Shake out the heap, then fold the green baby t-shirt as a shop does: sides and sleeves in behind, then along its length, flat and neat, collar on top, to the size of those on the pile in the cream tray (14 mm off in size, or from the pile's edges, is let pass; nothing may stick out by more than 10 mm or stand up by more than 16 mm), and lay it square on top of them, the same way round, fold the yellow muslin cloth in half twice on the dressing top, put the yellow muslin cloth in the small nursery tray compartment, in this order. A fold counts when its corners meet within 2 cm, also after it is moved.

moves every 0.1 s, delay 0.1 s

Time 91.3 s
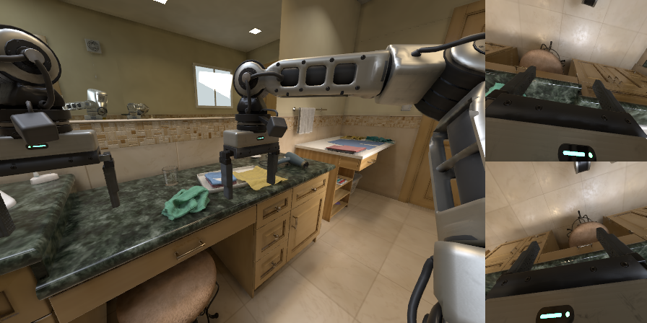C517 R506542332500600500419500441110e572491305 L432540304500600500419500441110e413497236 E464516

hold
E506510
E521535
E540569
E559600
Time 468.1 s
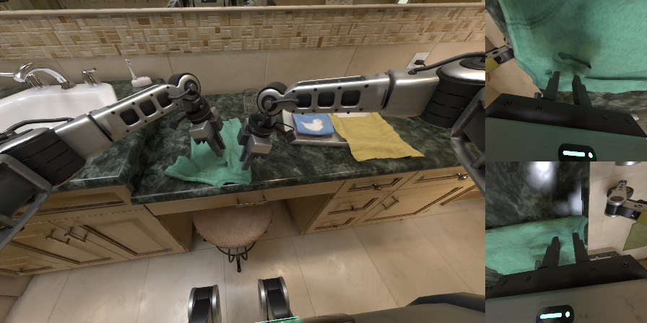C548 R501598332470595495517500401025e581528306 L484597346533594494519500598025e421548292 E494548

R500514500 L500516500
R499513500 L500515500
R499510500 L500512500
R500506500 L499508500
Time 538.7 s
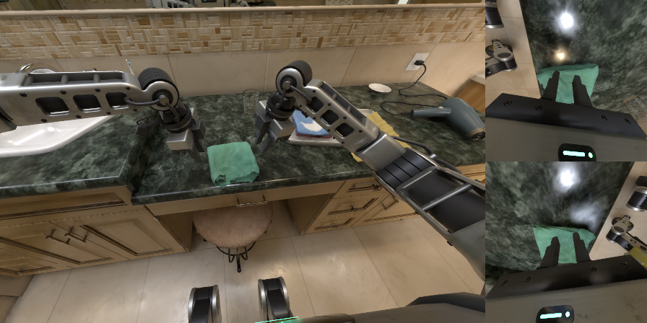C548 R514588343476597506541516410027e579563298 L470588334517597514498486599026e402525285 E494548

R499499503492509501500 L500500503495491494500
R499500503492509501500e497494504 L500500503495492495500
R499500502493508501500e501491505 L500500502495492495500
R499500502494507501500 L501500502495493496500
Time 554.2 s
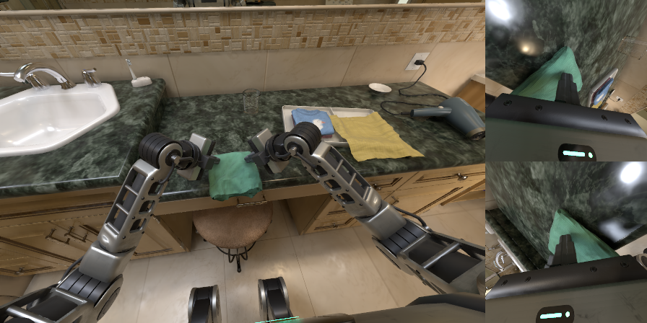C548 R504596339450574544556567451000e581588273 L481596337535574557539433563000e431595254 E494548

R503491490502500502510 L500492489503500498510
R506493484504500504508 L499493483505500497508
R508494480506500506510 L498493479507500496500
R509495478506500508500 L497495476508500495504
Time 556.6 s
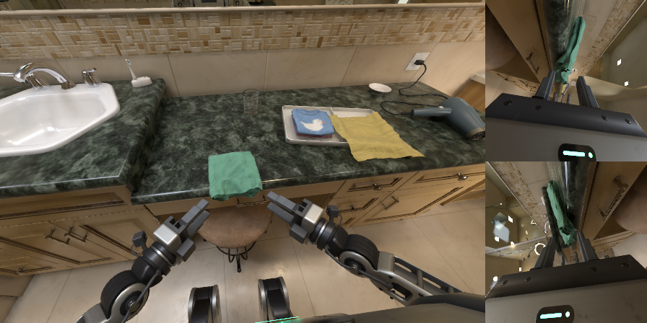C548 R519602306426514566511599491044e611576222 L477602300552514584507401512043e415587190 E494548

R500500500500500500500
hold
hold
R498500502 L501502503
R496500505500500500504 L502504506500500500504
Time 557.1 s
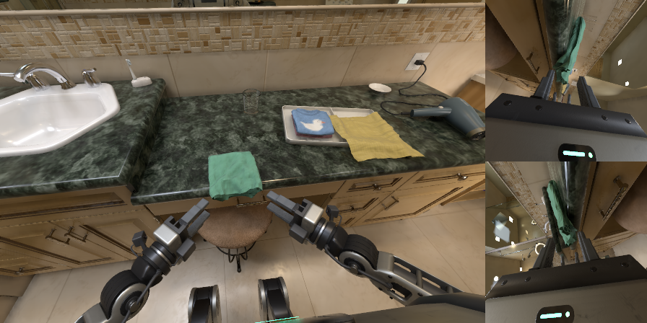C548 R518602306426514566511599491045e611577223 L477603301552514584508401512045e415588191 E494548

R495500507 L503505509
R494500508 L503505510
R494500509 L503505510
R494500509 L504503509
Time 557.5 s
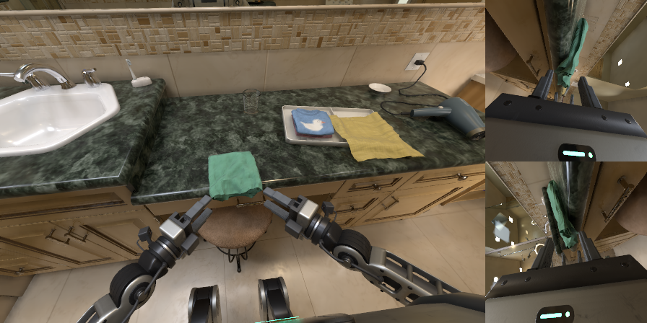C548 R516602309426514566511599491049e608580225 L478605305552514584508401512049e416590194 E494548

R494500508 L504502508
R493499507 L504500508
R493500507 L503500507
R493500507 L504500507
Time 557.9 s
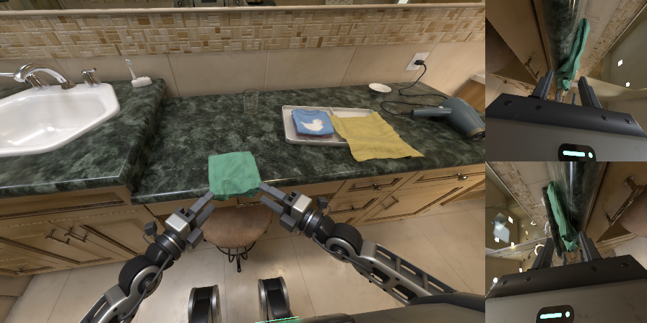C548 R513602313426514566511599491049e605584227 L480605308552514584508401512049e419593197 E494548

R494500506 L503500505
R496499504 L502499504
R498498502 L501498503
R499497502 L501495502
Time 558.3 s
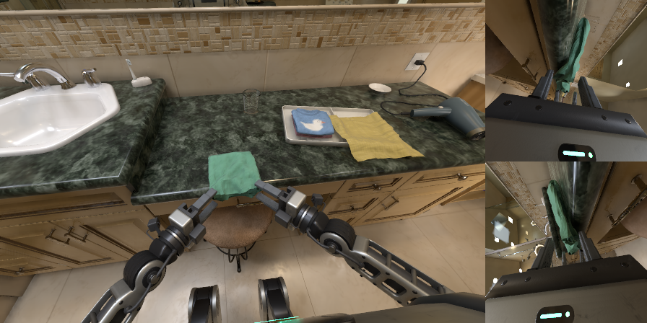C548 R511602314426514566511599491049e603586228 L481605310552514584508401512049e421594199 E494548

R499496502 L501492501
R499495501 L500491500
R499494501 L500490501
R499494501 L501490502
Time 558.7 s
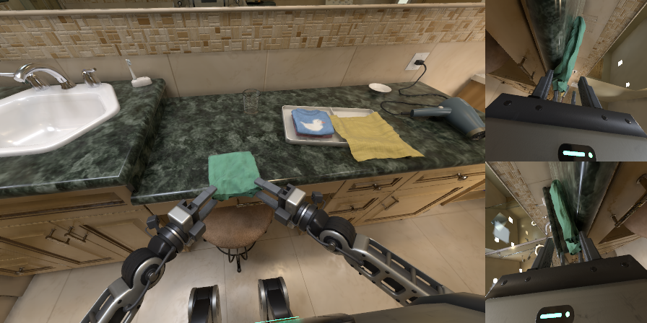C548 R511600315426514566511599491049e602586227 L481601310552514584508401512049e423595198 E494548

R499493501 L501491502
R499494501 L501492501
R499497500
L500499500
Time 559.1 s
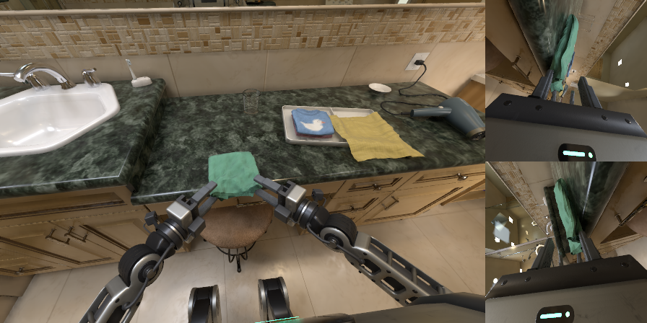C548 R510598315426514566511599491049e601587227 L481598311552514584508401512049e425595198 E494548

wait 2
R501499499 L500499500
R502498499500500500495 L500498499500500500495
R502498499 L499498498
R501498499500500500496 L499498498500500500497
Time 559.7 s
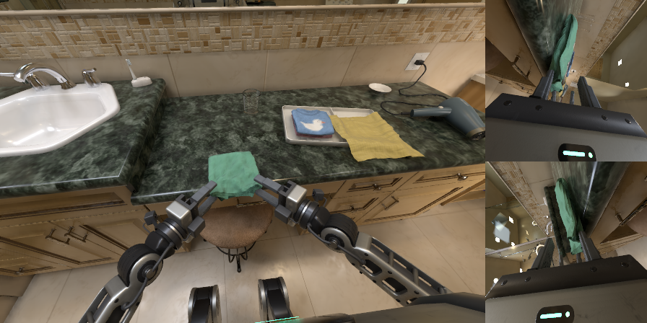C548 R511597315426514566511599491044e601587226 L481598310552514584508401512044e425595197 E494548

R501497499 L499497499
R501496500500500500497 L500496500500500500497
R500496501 L500496500
R500497501 L500497500
